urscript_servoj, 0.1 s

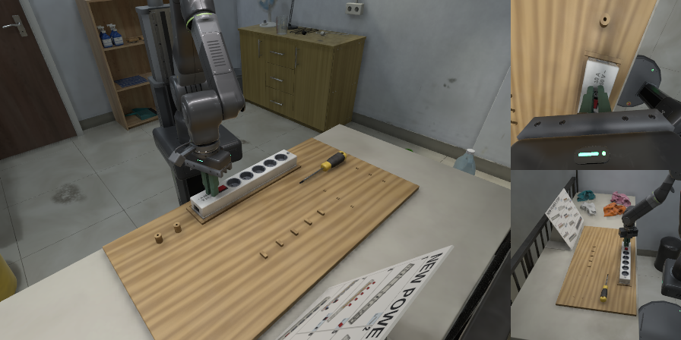R joints 6 31 107 0 41 56, 433 -107 72, 0 -1 -100, -88 -47 0, 7. Torso joints 424. Base. Camera 1012 -305 556, -71 41 -58, 52 86 -3
servoj([0.1065, 0.5422, 1.8751, -0.0080, 0.7212, 0.9806])
rq_move(238)
set_torso([0.424])
set_base([0.000, 0.000, 0.0000])

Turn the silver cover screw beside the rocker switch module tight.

servoj([0.1073, 0.5394, 1.8823, -0.0079, 0.7203, 1.5118])
rq_move(254)
set_base([0.000, 0.000, 0.0001])
